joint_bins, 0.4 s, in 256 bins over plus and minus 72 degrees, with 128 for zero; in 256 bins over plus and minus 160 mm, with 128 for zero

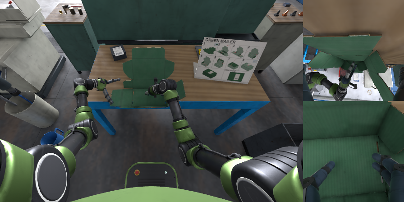R joints -17 14 94 30 -78 97, 622 -27 859, 42 -5 -91, 2 -100 6, 83, tips 0 -51 146, 12 49 146, -12 49 147. L joints 23 30 58 66 -75 158, 644 250 862, -9 -82 -56, 99 -14 3, 126, tips 0 103 127, 12 -102 129, -12 -102 129. Torso joints 606. Base. Head 0 58. Camera 103 1 1597, 53 0 -85, 0 -100 0

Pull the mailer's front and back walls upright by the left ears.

128 128 122 129 133 124 169 128 128 128 128 128 128 128 128 128 125 128 127 129 128 127 255 128 128 128 128 128 128 128 128 128 128 128 128 128 128 128
